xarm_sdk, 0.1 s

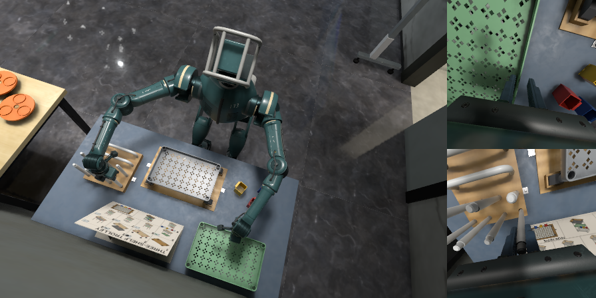R 577 -408 820, 1 1 -100, 0 100 1, 16. L 624 256 754, 0 -1 -100, -100 1 0, 26. Base. Camera 763 111 1949, -42 -3 -91, -30 95 10
right.set_servo_cartesian([577.1, -408.0, 820.1, 179.6, 0.4, 179.8])
right.set_gripper_position(123)
left.set_servo_cartesian([624.1, 255.7, 753.5, 179.8, -0.4, -90.5])
left.set_gripper_position(197)
base.move(0.0, 0.0, 0.0)

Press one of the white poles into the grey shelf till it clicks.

right.set_servo_cartesian([573.6, -384.7, 840.1, 179.6, 0.4, 181.8])
right.set_gripper_position(3)
left.set_servo_cartesian([624.1, 255.4, 753.5, 179.8, -0.4, -90.5])
